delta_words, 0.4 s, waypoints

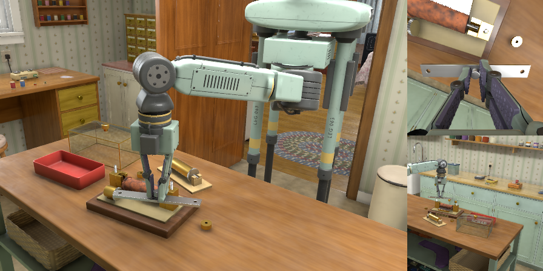R -88 378 658, 0 100 0, 99 0 -17, 14. Base. Camera 1331, 1 36 93, 100 -2 0

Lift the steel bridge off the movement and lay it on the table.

R right 25 down 53 near 54 ccw 10 close 5
